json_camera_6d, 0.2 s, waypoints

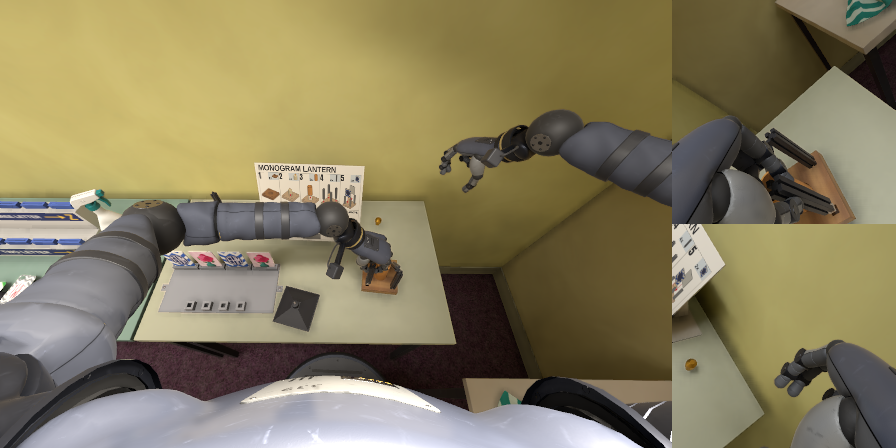R 299 -115 633, 0 55 84, -47 -74 49, 55, tips 15 12 124, 24 82 126, 7 82 125, -10 40 66, -21 39 59. L 94 119 665, 1 55 84, -99 -9 7, 2, tips 15 -35 124, 16 -59 125, 7 -45 63, -10 -42 56, -22 -42 51. Base. Camera 757, 0 -55 -84
{"right": {"position": [0.299, -0.115, 0.633], "rotation": [-0.883, 0.392, -0.258, -0.469, -0.738, 0.486], "gripper": 0.055, "thumb": [0.015, 0.012, 0.124], "index": [0.024, 0.082, 0.126], "middle": [0.007, 0.082, 0.125], "ring": [-0.010, 0.040, 0.066], "little": [-0.021, 0.039, 0.059]}, "left": {"position": [0.094, 0.119, 0.665], "rotation": [-0.111, 0.832, -0.544, -0.994, -0.087, 0.069], "gripper": 0.002, "thumb": [0.015, -0.035, 0.124], "index": [0.016, -0.059, 0.125], "middle": [0.007, -0.045, 0.063], "ring": [-0.010, -0.042, 0.056], "little": [-0.022, -0.042, 0.051]}, "base": [0.000, 0.000, 0.000]}

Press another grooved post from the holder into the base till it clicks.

{"right": {"position": [0.300, -0.115, 0.633], "rotation": [-0.883, 0.392, -0.258, -0.469, -0.738, 0.485], "gripper": 0.055, "thumb": [0.015, 0.012, 0.124], "index": [0.024, 0.082, 0.126], "middle": [0.007, 0.081, 0.125], "ring": [-0.010, 0.040, 0.066], "little": [-0.022, 0.039, 0.059]}, "left": {"position": [0.094, 0.119, 0.665], "rotation": [-0.112, 0.834, -0.540, -0.994, -0.088, 0.069], "gripper": 0.000, "thumb": [0.017, -0.048, 0.119], "index": [0.018, -0.046, 0.120], "middle": [0.007, -0.045, 0.063], "ring": [-0.010, -0.043, 0.056], "little": [-0.021, -0.041, 0.052]}, "base": [0.000, 0.000, 0.000]}
